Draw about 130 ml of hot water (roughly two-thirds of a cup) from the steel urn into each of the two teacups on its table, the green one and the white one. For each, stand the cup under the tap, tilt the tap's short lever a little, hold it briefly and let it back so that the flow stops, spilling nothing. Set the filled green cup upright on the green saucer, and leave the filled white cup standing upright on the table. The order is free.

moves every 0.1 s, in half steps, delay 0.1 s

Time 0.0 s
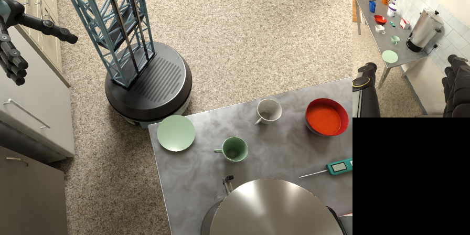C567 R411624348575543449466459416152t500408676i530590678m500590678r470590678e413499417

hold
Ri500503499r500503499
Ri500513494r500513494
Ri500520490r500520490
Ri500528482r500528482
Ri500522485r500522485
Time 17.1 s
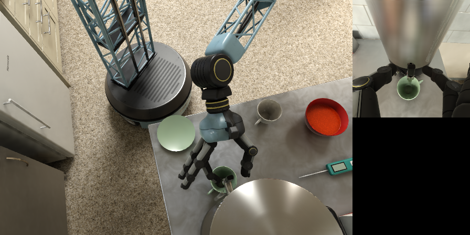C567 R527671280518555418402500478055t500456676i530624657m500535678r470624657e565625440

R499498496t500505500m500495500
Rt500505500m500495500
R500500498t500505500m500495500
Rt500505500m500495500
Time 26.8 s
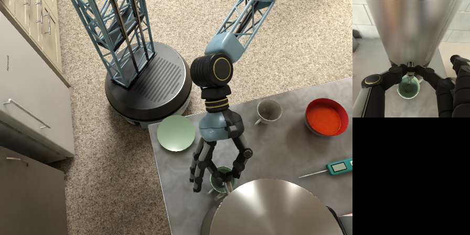C567 R526671281518555418402500479013t500481675i530595677m500517678r470595676e566626440

R502498488
hold
hold
Rt500507498m500487495
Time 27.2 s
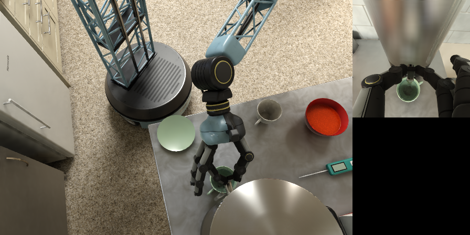C567 R527671279518555419402500478013t500481675i530595677m500517678r470595676e565625438

R501496496500500498500t500502499m500496498
Rt500499500m500501500
hold
Rt500499500
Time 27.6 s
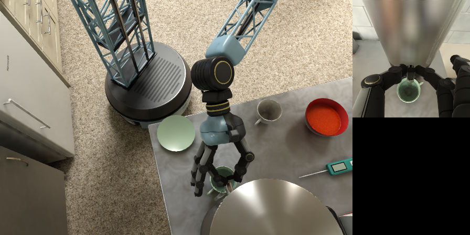C567 R527670279518555419402501479015t500480675i530595677m500518678r470595676e565624438

Rt500499500m500501500
Rt500497500m500503500
R498502502t500492500i500510495m500508500r500510495
R497504509t500489500i500517491m500511500r500517490
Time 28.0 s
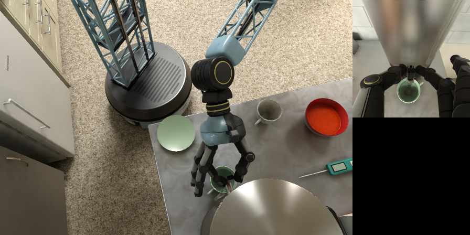C567 R527670278518555418402501479019t500478675i530595676m500520678r470595676e565624438

R496506515t500487500i500523486m500512500r500517490e500518512
R495510521t500487500i500519487m500512500r500516490e501520518
R494514527t500487500i500513490m500511500r500514489e504514524
R496516527t500488500i500507494m500512500r500511491
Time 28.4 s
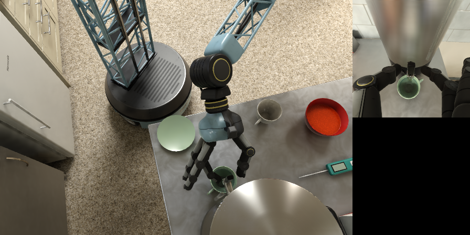C567 R526672282518555418402501479046t500464676i530618663m500534678r470615665e565627440

R496520527500502500500t500488500i500504496m500512500
R497524521t500487500m500512500r500504497
R499528518502502502500t500487500i500504497m500512500
R499530516504502501500t500487500i500503497m500512500
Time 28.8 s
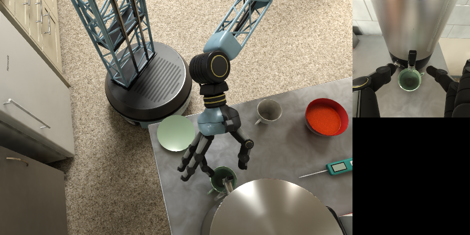C567 R526677287517555418402500479073t500451676i530620661m500547678r470625657e566630445

R500530514502504500500t500487500i500505496m500512500
R500530510502504500500i500502498m500509500e498520512
R501532506e497520509
R501534504502502502500e496516503
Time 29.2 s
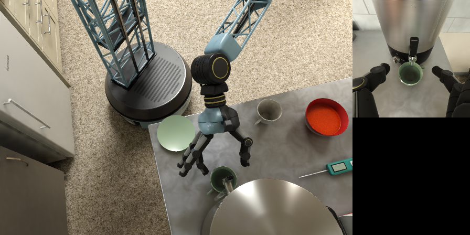C567 R526684290515557419402501482100t500437676i530625657m500560678r470625657e566633448

R502534502
R502532500502502500500
R503532495502502500500
R503534493502502500500
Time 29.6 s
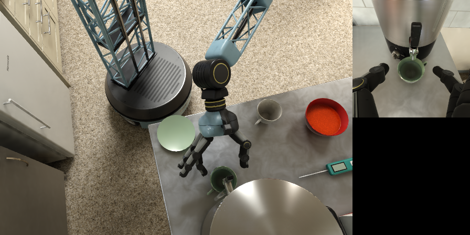C567 R526690290514558420401501483101t500437676i530625657m500561678r470625657e565636449

R503532491502502502500
R502530488
R501530484500502500500
R499530482e492520487
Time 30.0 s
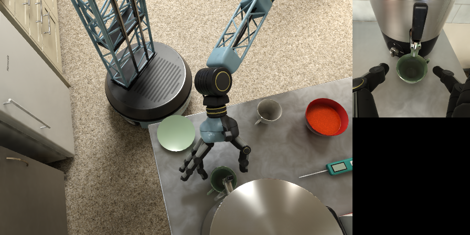C567 R527697288513559420401500484101t500436676i530625657m500561678r470625657e565637447

R503526481e491518485
R503522483502500500500e491516483
R504520485e494512487
R500516488e494510489
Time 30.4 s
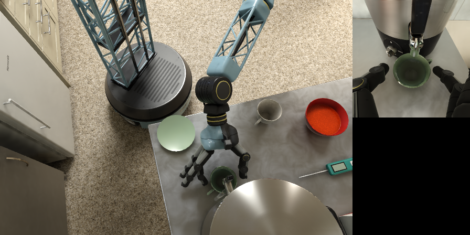C567 R527702284513559420401501485101t500436676i530625657m500561678r470625657e563641444

R500510490e497506492
R501504494e497504494
hold
hold
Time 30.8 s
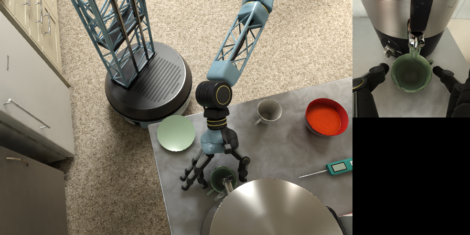C567 R527704282512559420401501485101t500436676i530625657m500561678r470625657e562643442

hold
Rt500505500m500499500
Rt500508500m500495500
Rt500511500m500492500
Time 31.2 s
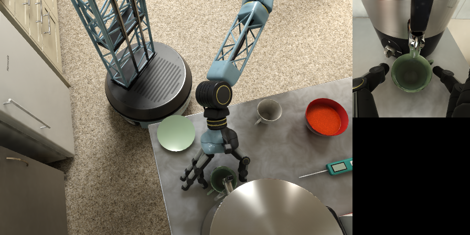C567 R527704282513559420401501485097t500440676i530625657m500560678r470625657e562643442

Rt500510500m500489500
Rm500488500
Rt500505500m500488500
Rt500505500m500490500
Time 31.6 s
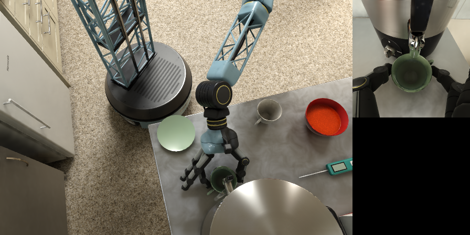C567 R527704282513559420401501485078t500448676i530625657m500549678r470625657e562643442

Rt500502500i500499501m500496500
Rt500508499i500494505m500488498r500497503
Rt500514498i500493506m500480496r500493506
Rt500515498i500493506m500478496r500491508
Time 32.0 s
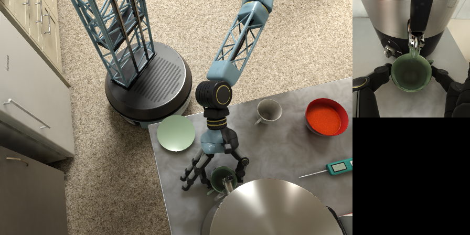C567 R527704282513559420401501485075t500449676i530622659m500547678r470623658e562643442

R497492505t500517498i500492506m500476496r500492507
R494482511498502502500i500492506r500492506
R485476521i500492506r500492506
R477476532500504500500i500492505r500494504
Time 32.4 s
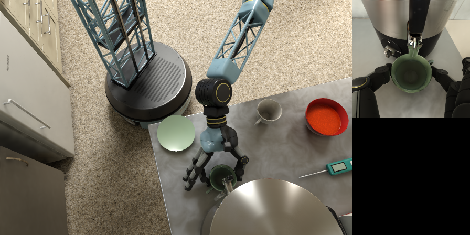C567 R526702284512559420401500486074t500450676i530613666m500547678r470613667e562642443

R465480542i500492505r500495504
R460484551500506500500i500492505r500497502
R457490556500506500500i500492504r500498501
R455492556500506500500e505508540
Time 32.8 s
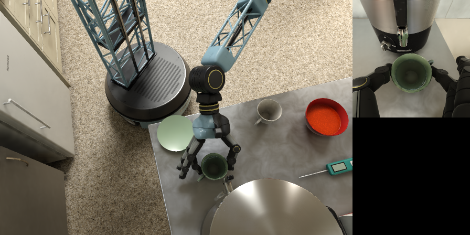C567 R518699295509559420401500489074t500450676i530603673m500547678r470606672e565640451

R452494555500506500500e502512536
R453494557500508502500i500495502r500504497e502508538
R453494557500508502500
R455494556500506500500
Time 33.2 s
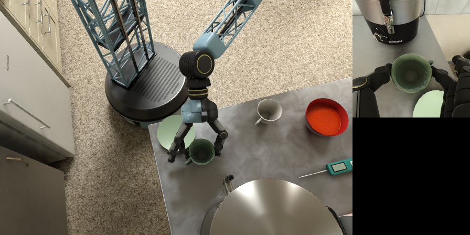C567 R508698306504559419400500494074t500450676i530596675m500547678r470602674e565642459

R453494557500506500500
R455496556502506500500
R454496554500508500500
R456500554500506500500e497512533
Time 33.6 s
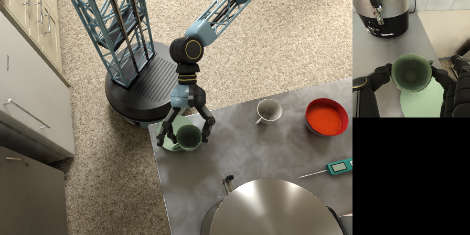C567 R499697317502559419400500498074t500450676i530595676m500547678r470601674e566643464

R461504547500506500500e494516527
R470508538
R480514526502504502500e500498510
R486514514e502492502
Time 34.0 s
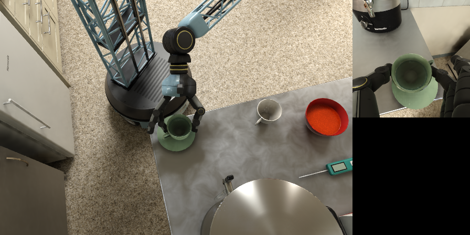C567 R491699327498559419400500502074t500450676i530595676m500547678r470601674e565646471

R493512507e502494500
R496510503
R498506502
hold
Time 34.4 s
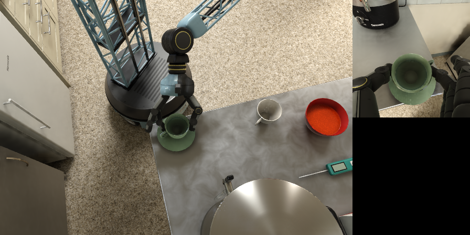C567 R490701327498559419400500502074t500450676i530595676m500547678r470601674e565646471

hold
hold
hold
hold
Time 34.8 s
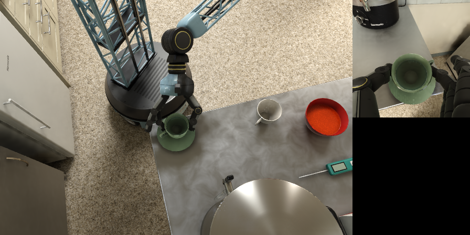C567 R490701328498559419400500502073t500450676i530595676m500547678r470601674e565646471

hold
Rt500512499m500481497r500505497
R502500498500500498500t500504500m500494500r500502499
Rt500499500m500500501r500501500
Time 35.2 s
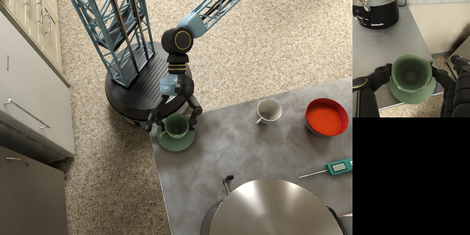C567 R490701328498559419400500502074t500450676i530595676m500547678r470602674e565646471

Rm500501500r500499500
Rt500499500
Rt500499500m500500499r500498501
Rt500497500i500505497m500502500r500501500
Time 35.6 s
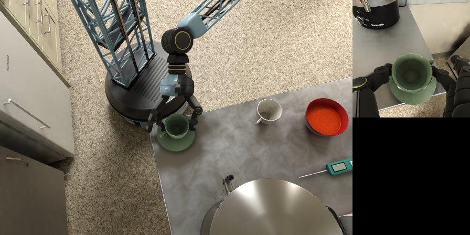C567 R490701327498559419400500502078t500448676i530595676m500549678r470601674e565646471

R498496502t500493500i500513493m500507500r500509495
R500484514t500490500i500517491m500511500r500514491
R502468526t500489500i500516490m500511500r500518487
R507450539t500493500i500514490m500507500r500513490
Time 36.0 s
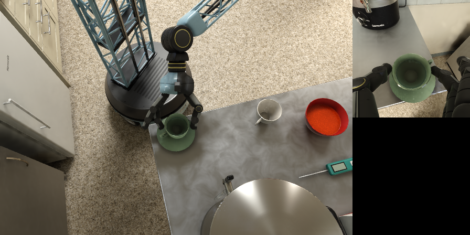C567 R490699329498559419400500502092t500442676i530609669m500557678r470610669e565645472

R514438548i500513490r500506495
R534444547500496500500i500509494r500505496
R556460541500494500500i500506496r500505496
R579476533498492500500i500503498r500505496e500458583
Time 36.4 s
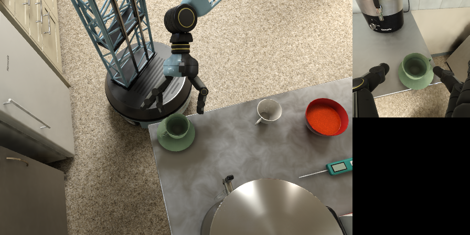C567 R496687339500559419400501500101t500437676i530623658m500562678r470618663e568634481

R597486532498492500500r500505496e493460588
R605494531500490500500r500503497
R606498529500490500500
R606500527500488500500e482488574
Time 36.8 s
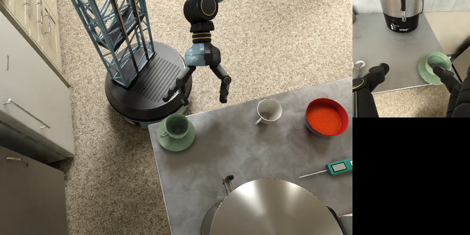C567 R516685345505558419400500494101t500437676i530625657m500562678r470623658e567625499

R606500527498488500500e476510575
R606500529498490500500e478496564
R606502527500490500500
R606500525500490500500
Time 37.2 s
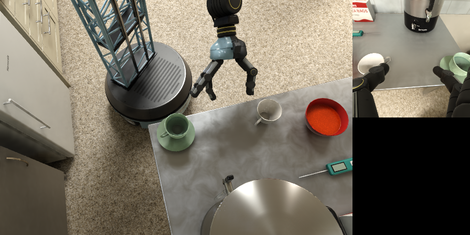C567 R541685352512558419401500486102t500437676i530625657m500562678r470625657e563620516

R606502525500488498500
R601506524498488498500
R592512517498490500500
R568522507500494500500
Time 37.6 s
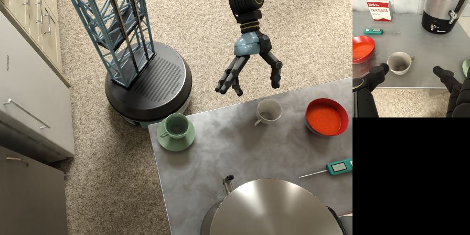C567 R560686356517557420402500479102t500437676i530625657m500562678r470625657e561616521

R542526497
R517518495500498498500
R504506497
R500500500500498500500
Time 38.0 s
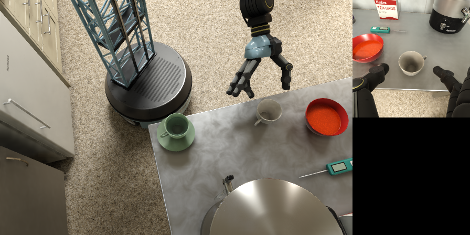C567 R568690356519557420403500477102t500437676i530625657m500562678r470625657e561616521

hold
R500502498
R500512490
R503524479
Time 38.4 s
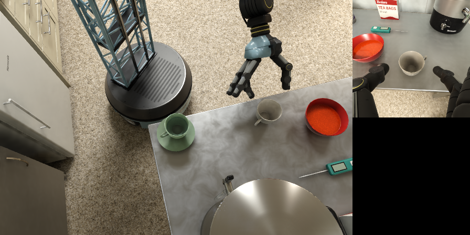C567 R568690356519557420403500476102t500437676i530625657m500562678r470625657e561617521

R505538467
R506546461
R508546460500498500500
R506542464
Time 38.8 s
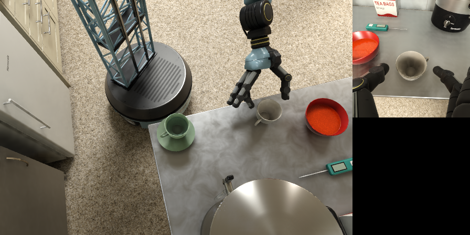C567 R570698349519557420403500477102t500437676i530625657m500562678r470625657e563624515

R506532473
R503524479
R502512489
hold
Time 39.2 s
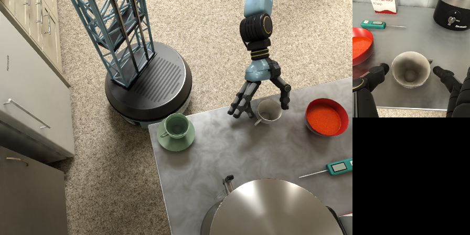C567 R571705344520557420403500476102t500437676i530625657m500562678r470625657e564631509

hold
hold
Rt500502500m500499500
Rt500505500m500495500
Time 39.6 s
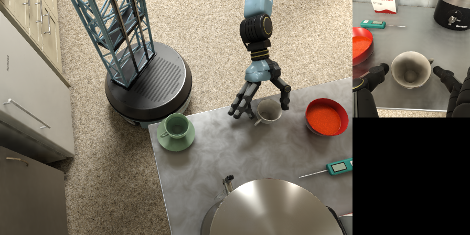C567 R571705344520557420403500476101t500437676i530625657m500562678r470625657e564632509

Rt500509500m500492500
Rt500511500m500489500
Rm500489500
Rt500506500m500488500
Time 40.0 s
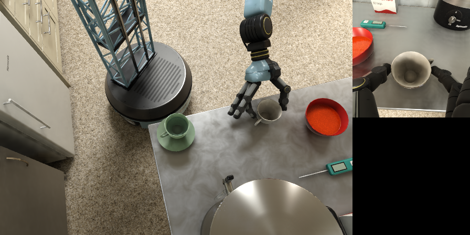C567 R571705344520557420403500476085t500445676i530625657m500553678r470625657e564632509

Rt500505500m500489500
Rt500501500m500501500
Rt500505500i500499501m500493499r500498502
Rt500511499i500495504m500485497r500493506
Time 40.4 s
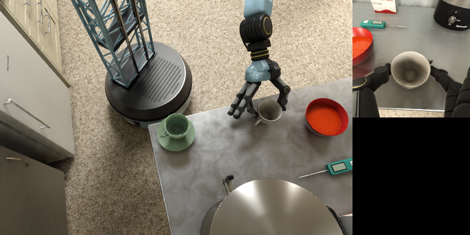C567 R571705344520557420403500476077t500448676i530625657m500548678r470624657e563632509

R500498498t500516498i500492507m500476495
R495486495i500492506r500492506
R490474489t500517498i500492506m500476496r500492506
R475472472i500492506r500492506
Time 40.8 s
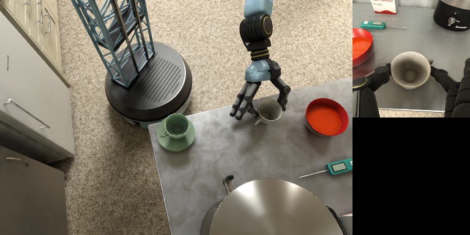C567 R570703343520557420403500476073t500449676i530617664m500546678r470617663e564631508

R460474454i500492505r500492505
R443484437502502500500i500492505r500492505
R433494428i500492505r500492505
R430500422i500492505r500492505
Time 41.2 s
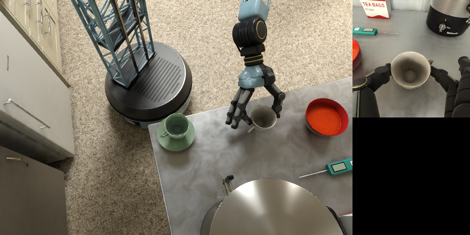C567 R561699332519558421403500477073t500449676i530607670m500546678r470607670e566632500

R430502422i500492505r500492505e501548419
R431502424498502500500e494550418
R431502424e492546416
R431504424e493532410
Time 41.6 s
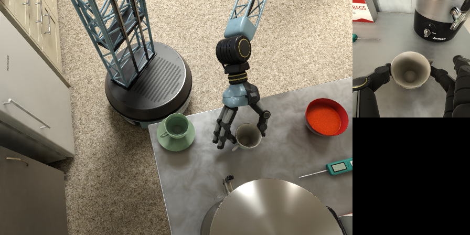C567 R545700314518558420403500477073t500449676i530599675m500546678r470599675e566643478

R430502422e496510401
R434502420e493506400
R436504420500502500500e486516403
R450506421e481520410
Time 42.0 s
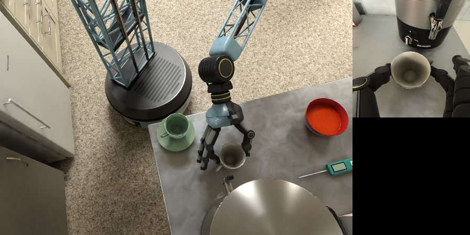C567 R532700299518558420403500478073t500449676i530599675m500546678r470598675e565644462

R465506425
R482512440
R495516458
R502516477
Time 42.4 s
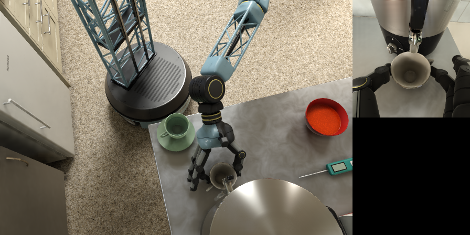C567 R526703285518558420402500478073t500449676i530599675m500546678r470598675e561647445

R501514492
R500510500
hold
R502504500
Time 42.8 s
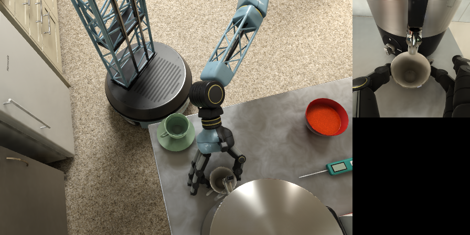C567 R526705283518557420402500478073t500449676i530599675m500546678r470598675e560648442

hold
Rt500512499m500482498
Rt500504500m500494500
R500502500t500499500m500500501
